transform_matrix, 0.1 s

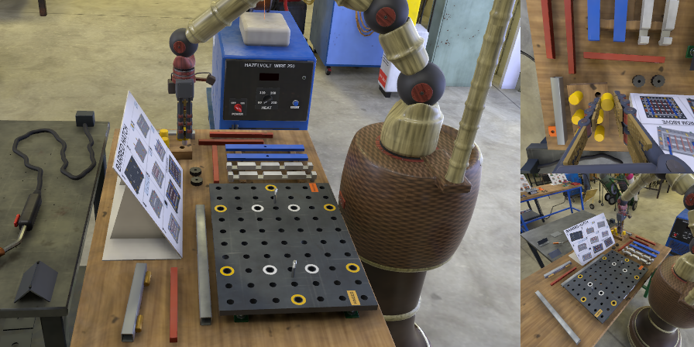R 672 -213 106, -1 0 -100, -7 100 0, 26. Base. Camera 695 1383 933, -14 -84 -52, -99 12 7
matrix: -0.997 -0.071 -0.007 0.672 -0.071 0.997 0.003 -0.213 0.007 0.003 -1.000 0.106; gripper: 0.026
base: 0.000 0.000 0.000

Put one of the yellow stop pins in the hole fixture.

matrix: -0.997 -0.072 -0.011 0.659 -0.072 0.997 0.004 -0.164 0.011 0.005 -1.000 0.118; gripper: 0.000
